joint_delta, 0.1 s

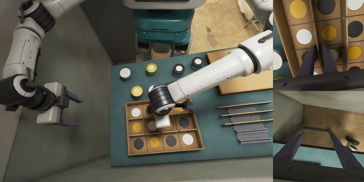R joints 91 37 -84 66 -92 96 -78, 579 -281 939, 0 0 -100, -96 -30 0, 90. L joints 99 13 -116 77 -75 69 -12, 511 57 836, 0 0 -100, 95 30 0, 20. Torso joints 334. Base. Camera 619 59 1425, -33 -21 -92, -21 97 -14

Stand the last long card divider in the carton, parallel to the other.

L500499500499500501500504 B500500500
